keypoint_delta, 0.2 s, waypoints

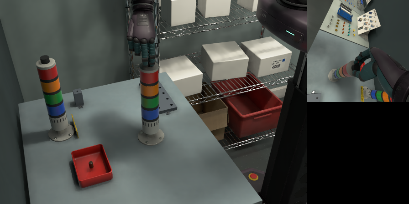R -22 534 904, 0 100 0, -2 0 -100, 17, tips 14 29 125, 24 62 125, 6 61 125, -10 41 58, -21 40 53. Base. Camera 833, -1 60 80, 100 2 0

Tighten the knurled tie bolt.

R500500500512499480488499519t504524493i498492497m499489496r500501499l500500499 B500500500
